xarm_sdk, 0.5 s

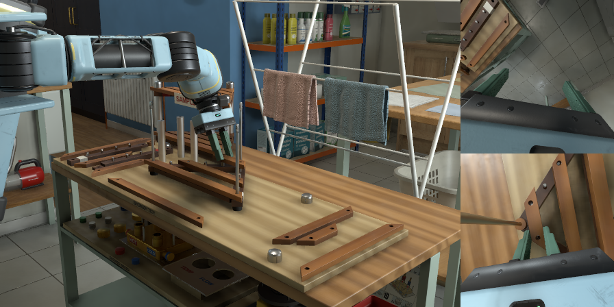R 597 -273 75, -4 -43 -90, -99 10 0, 25. L 408 368 273, 0 1 -100, -50 87 0, 110. Base. Camera -451 -1232 510, 71 64 -29, 67 -75 0
right.set_servo_cartesian([597.2, -273.3, 75.1, 180.0, -25.4, -95.7])
right.set_gripper_position(196)
left.set_servo_cartesian([408.4, 368.2, 273.1, 179.8, 0.3, -149.9])
left.set_gripper_position(850)
base.move(0.0, 0.0, 0.0)

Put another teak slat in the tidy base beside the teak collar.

right.set_servo_cartesian([597.1, -272.9, 60.2, 180.1, -26.0, -95.8])
right.set_gripper_position(3)
left.set_servo_cartesian([408.6, 368.2, 273.0, 179.8, 0.3, -149.9])
